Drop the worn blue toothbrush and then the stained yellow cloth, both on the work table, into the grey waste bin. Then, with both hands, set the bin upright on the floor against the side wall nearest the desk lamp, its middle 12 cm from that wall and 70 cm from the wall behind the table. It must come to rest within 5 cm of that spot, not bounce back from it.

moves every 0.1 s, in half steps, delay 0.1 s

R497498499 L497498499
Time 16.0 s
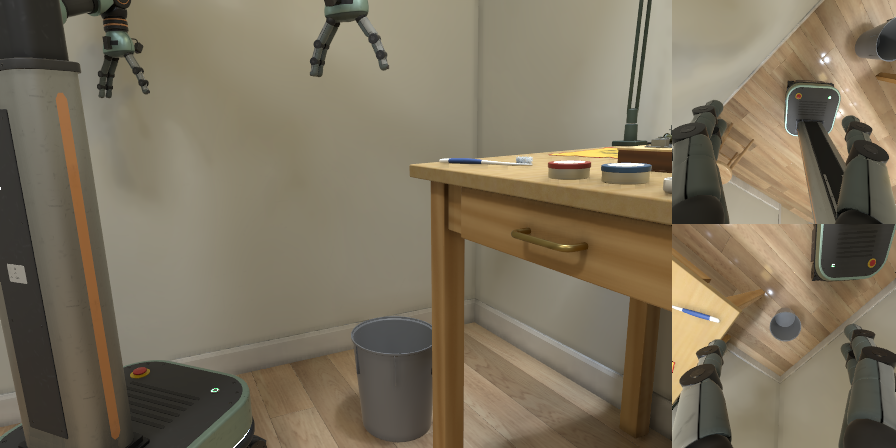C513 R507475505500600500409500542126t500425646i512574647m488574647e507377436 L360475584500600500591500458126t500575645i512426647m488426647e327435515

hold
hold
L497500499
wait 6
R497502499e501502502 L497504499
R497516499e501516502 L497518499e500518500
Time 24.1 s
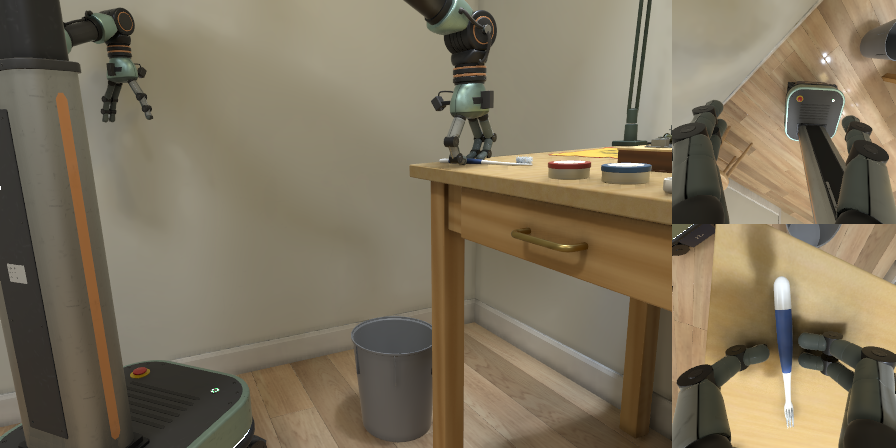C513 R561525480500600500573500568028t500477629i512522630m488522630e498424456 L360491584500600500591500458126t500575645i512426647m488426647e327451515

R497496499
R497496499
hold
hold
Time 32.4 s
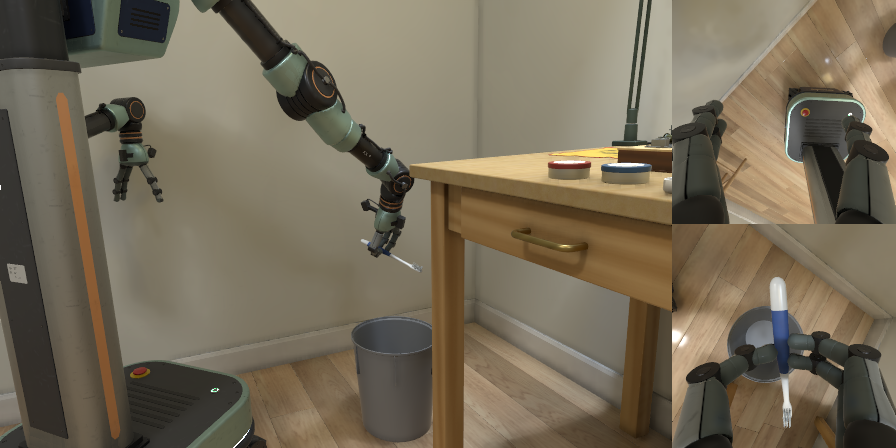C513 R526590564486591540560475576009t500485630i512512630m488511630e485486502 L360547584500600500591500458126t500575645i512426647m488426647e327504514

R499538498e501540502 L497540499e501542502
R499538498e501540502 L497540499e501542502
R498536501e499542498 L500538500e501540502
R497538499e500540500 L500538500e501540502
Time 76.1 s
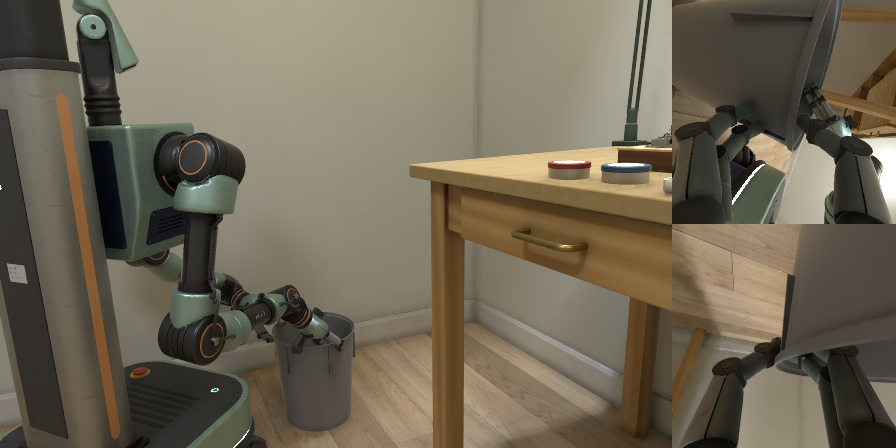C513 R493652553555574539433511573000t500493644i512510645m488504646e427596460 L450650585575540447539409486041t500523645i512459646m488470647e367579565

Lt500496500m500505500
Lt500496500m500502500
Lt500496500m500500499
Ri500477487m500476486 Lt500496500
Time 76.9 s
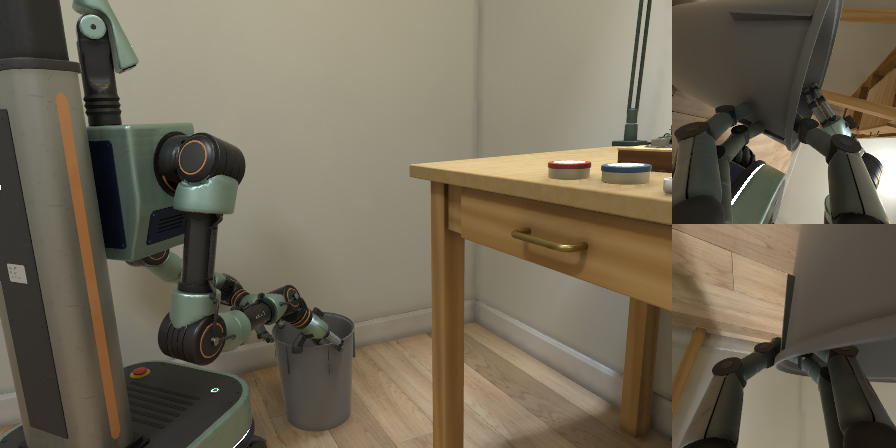C513 R493652553555574539433511573000t500493644i512510645m488504646e427596460 L450650585575540447539409486031t500512645i512459646m488470647e367579565

Lt500496500m500500499
Lt500499500m500501500
Lt500489494i500511499m500511498
Lt500478487i500522497m500521495
Lt500470480i500530494m500528491
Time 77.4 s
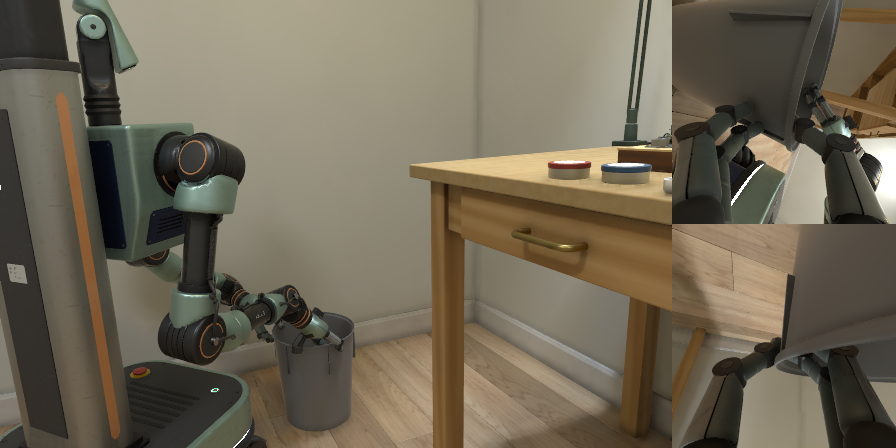C513 R493652553555574539433511573000t500493644i512510645m488504646e427596460 L450650585575540447539409486026t500508645i512459646m488470646e367579565

Li500528494
Lt500471480i500527494m500526491
hold
Lm500523493
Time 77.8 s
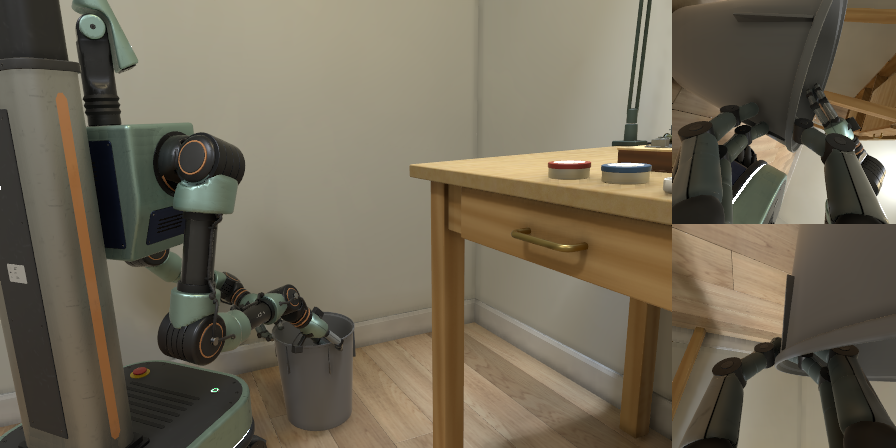C513 R493652554555574539433511573000t500493644i512510645m488504646e427596460 L450650585574542448541410486020t500507644i512465645m488476645e367579565

hold
Li500521496m500520494
L501496493495498491500
hold
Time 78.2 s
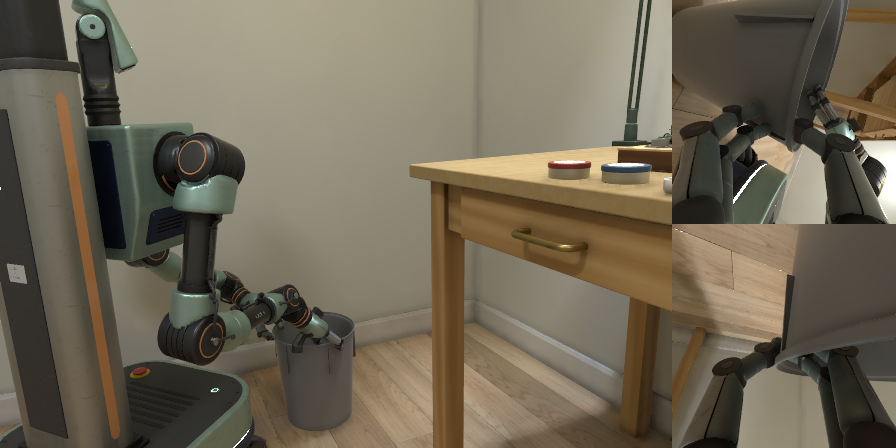C513 R493652554555574539433511573000t500493644i512510645m488504646e427596460 L450650586574543448542410485017t500507644i512468644m488479644e367579565

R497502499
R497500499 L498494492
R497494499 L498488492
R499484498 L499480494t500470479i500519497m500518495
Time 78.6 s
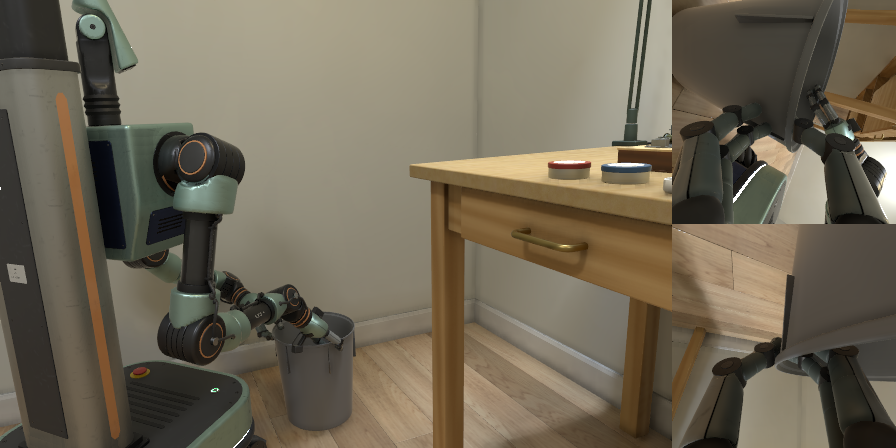C513 R493652554555574539433511573000t500493644i512510645m488504646e427596460 L450650586574543448542410485016t500507644i512468644m488479643e367580564

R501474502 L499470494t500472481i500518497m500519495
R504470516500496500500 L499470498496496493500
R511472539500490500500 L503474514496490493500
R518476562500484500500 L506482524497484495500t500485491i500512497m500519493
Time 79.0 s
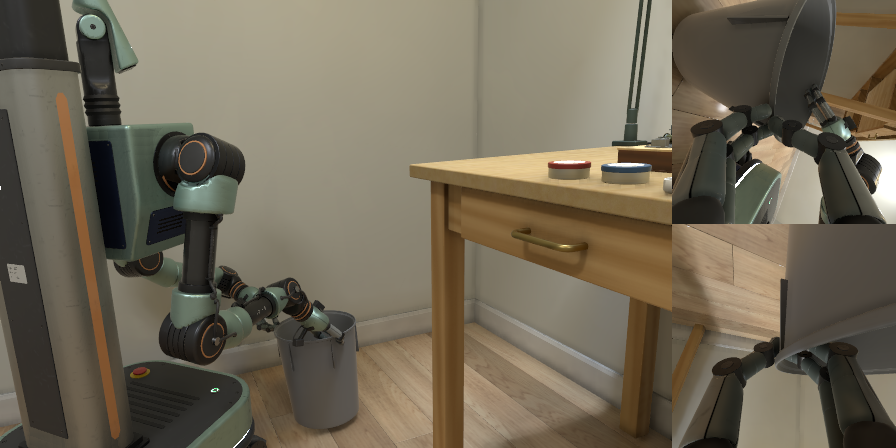C513 R494648554554574539432512572000t500492645i512508644m488504646e427596460 L449645587575542449540410486000t500492637i512479643m488484644e364584559

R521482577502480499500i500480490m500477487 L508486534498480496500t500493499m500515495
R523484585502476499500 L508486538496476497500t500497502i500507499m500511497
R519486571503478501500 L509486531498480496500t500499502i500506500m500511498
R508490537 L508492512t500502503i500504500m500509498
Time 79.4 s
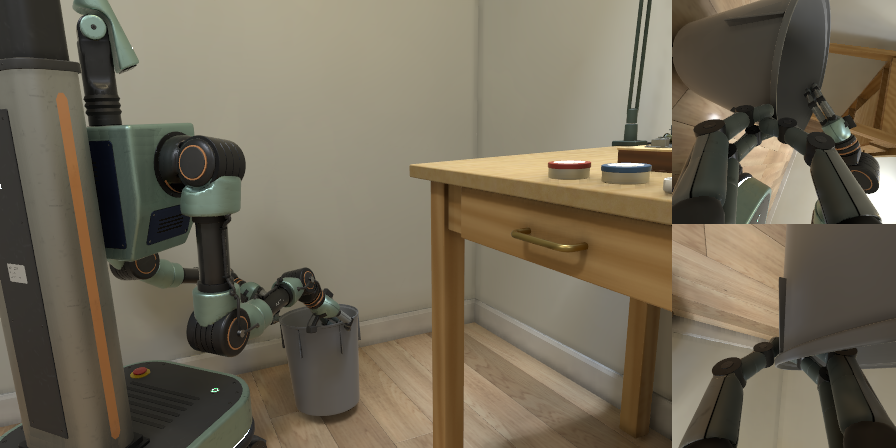C513 R499645570549574546423512562000t500492645i512507644m488504646e437598471 L450642595582540460541409493000t500483634i512481643m488487643e362586557

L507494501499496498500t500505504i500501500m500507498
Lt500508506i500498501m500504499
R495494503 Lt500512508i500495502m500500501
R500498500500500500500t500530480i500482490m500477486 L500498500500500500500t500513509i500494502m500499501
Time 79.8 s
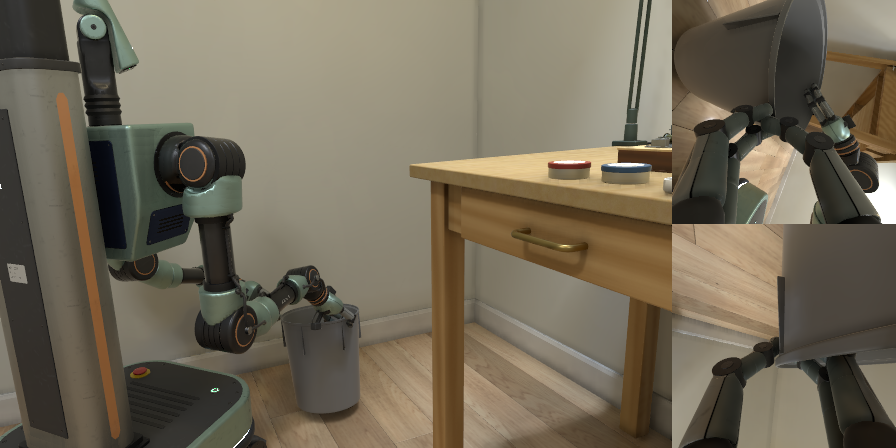C513 R500644574546574548420512558000t500492645i512507644m488504646e440599474 L450642597584540464541409495000t500485636i512479645m488486645e361587557

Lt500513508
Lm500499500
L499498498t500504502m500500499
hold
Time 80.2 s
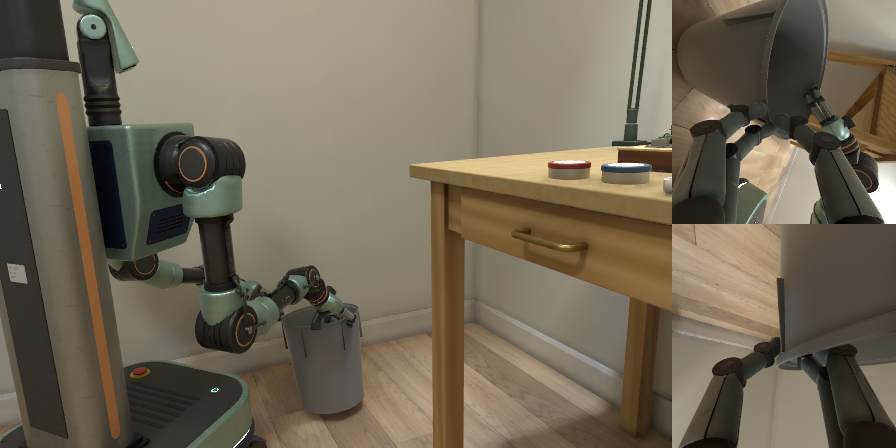C513 R500644574546575548420512559000t500492645i512507644m488504646e440599474 L450642597584540464541409495000t500497644i512474646m488485646e361586557

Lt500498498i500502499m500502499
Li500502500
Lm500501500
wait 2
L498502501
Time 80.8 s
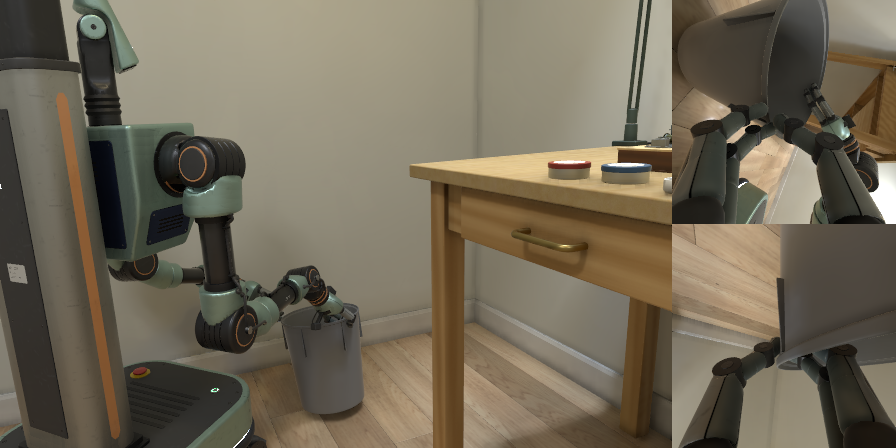C513 R500644574546575548420512558000t500492645i512507644m488504646e440599474 L450642597584540464541409496000t500497643i512474646m488486645e361587557

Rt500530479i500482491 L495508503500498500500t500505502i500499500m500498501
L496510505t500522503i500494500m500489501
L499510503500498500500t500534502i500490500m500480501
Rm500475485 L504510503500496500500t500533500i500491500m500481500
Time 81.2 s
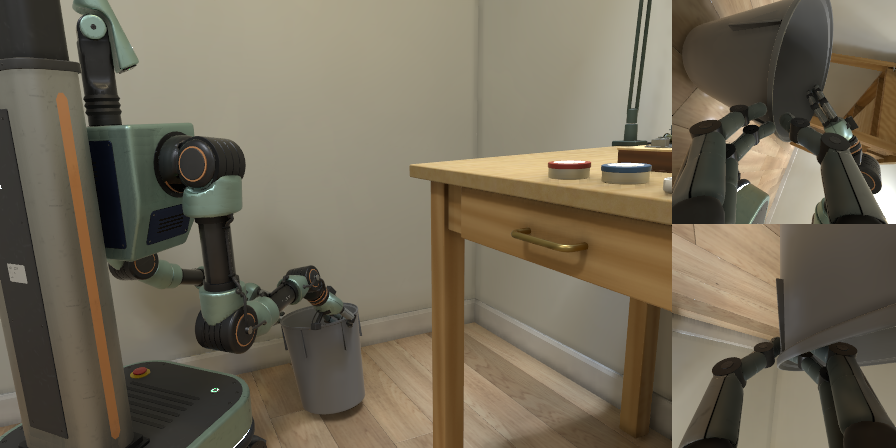C513 R500644574546574548420512558000t500492644i512507644m488505646e440599474 L449644598585540465541409496016t500509646i512472646m488480646e361586558

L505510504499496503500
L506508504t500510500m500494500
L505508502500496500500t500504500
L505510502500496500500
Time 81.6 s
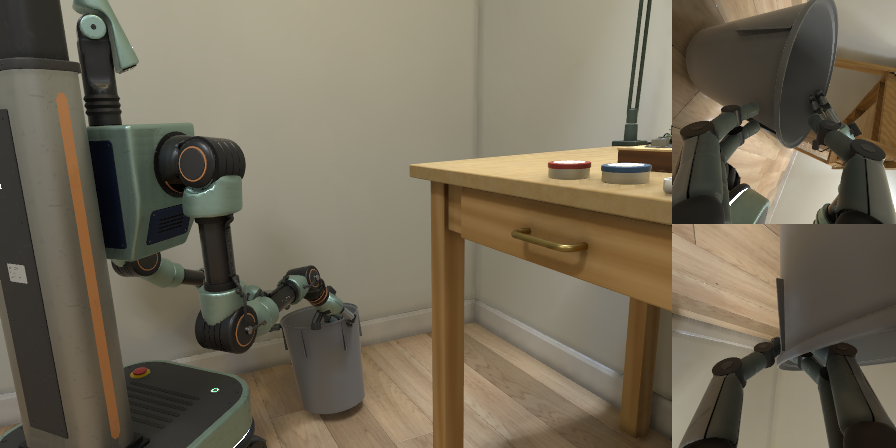C513 R500644574546574548420512558000t500492644i512507644m488505646e440599474 L451646599585541466542410498054t500536646i512465646m488465646e362585560

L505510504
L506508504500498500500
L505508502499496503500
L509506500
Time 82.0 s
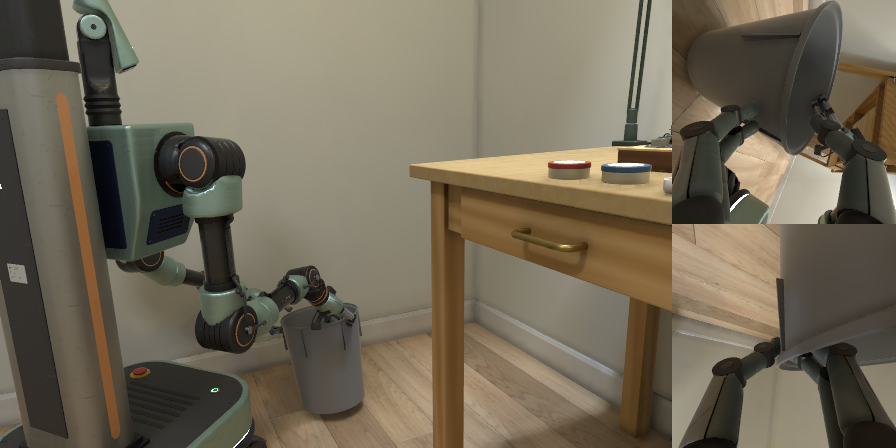C513 R500644574546574548420512558000t500492644i512508644m488505646e440599474 L452649599586541468543410499056t500537645i512465646m488464647e363582563

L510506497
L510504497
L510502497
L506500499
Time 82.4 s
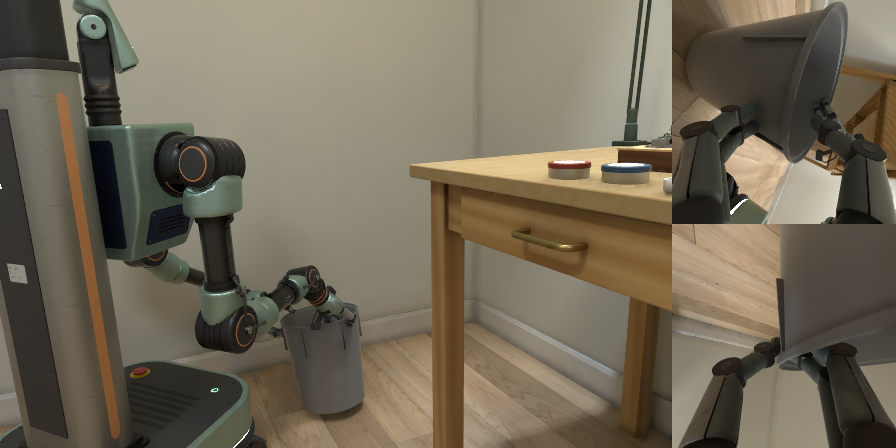C513 R500644574546574548420512558000t500492644i512508644m488505646e440599474 L454651599585541469543410500056t500537645i512465646m488464647e366580565

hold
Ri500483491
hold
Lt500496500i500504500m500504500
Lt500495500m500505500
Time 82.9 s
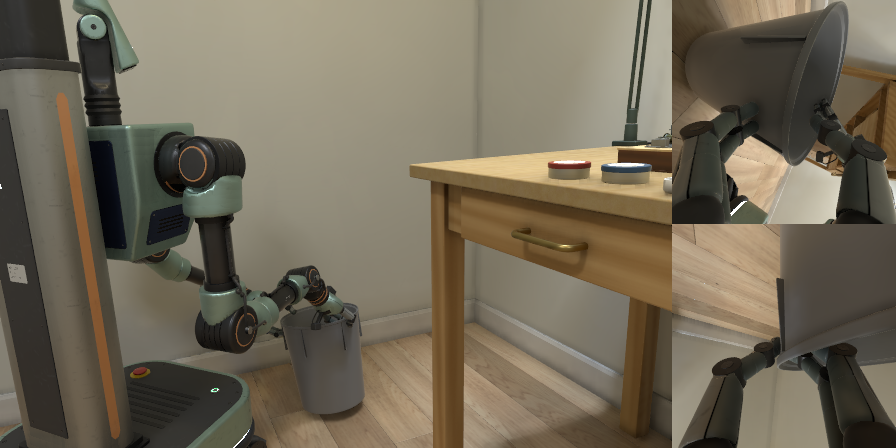C513 R500644574546575548420512558000t500493644i512508644m488505646e440599474 L455651599585542469544410499056t500537645i512465646m488464647e367578567

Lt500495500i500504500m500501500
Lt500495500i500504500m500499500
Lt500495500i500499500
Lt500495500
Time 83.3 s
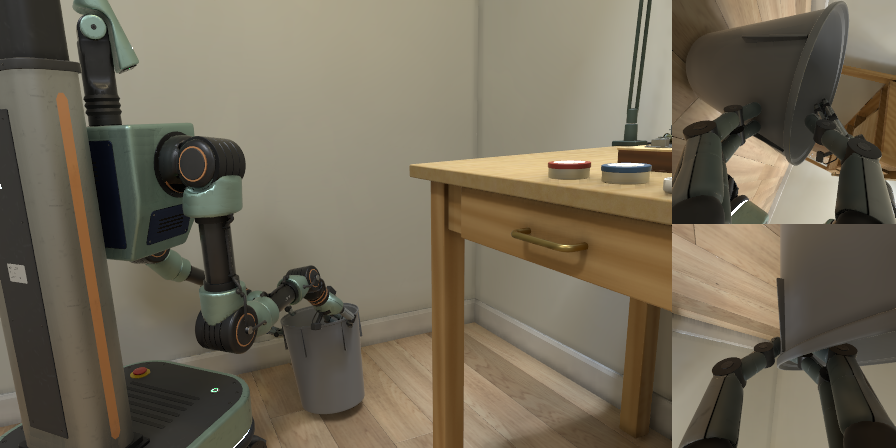C513 R501644574546575548420512558000t500492644i512508644m488504646e440599474 L455651599585542469544410499047t500531646i512467646m488465647e367578567

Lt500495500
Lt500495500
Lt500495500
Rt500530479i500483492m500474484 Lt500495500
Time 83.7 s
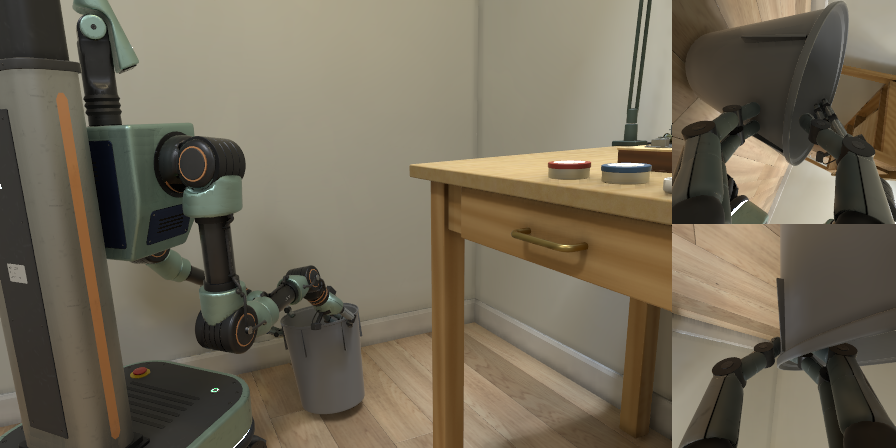C513 R500644574546575548420512558000t500493644i512508644m488505646e440599474 L455651599585542469544410499043t500525646i512466646m488465647e367578567

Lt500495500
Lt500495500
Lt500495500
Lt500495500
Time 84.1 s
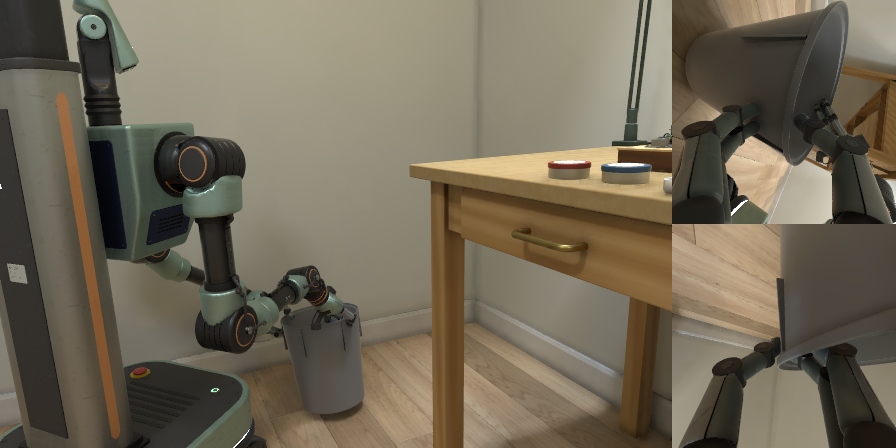C513 R500644574546575548420512558000t500493644i512508644m488505646e440599474 L455651599585542469544410499036t500519645i512466646m488465647e367578567

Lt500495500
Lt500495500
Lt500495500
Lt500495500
